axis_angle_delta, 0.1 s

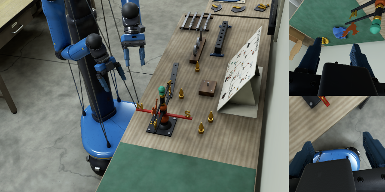R 404 -172 204, 42 6 -91, 3 -100 -5, 94. L 534 -133 366, 50 -41 -77, 41 89 -20, 56. Base. Camera 1495 -819 1214, -60 45 -66, 66 75 -9

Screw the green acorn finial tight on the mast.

done
